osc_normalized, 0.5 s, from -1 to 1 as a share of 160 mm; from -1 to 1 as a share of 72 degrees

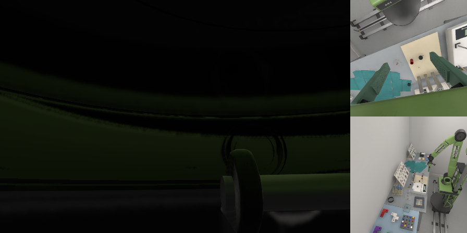R 392 -46 229, 0 0 -100, 12 99 0, 104. Base. Camera -126 240 814, 77 2 -64, 1 -100 -1

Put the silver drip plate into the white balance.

[0.000, 0.000, 0.000, 0.000, 0.000, 0.000, -1.00, 0.005, 0.535, 0.006]
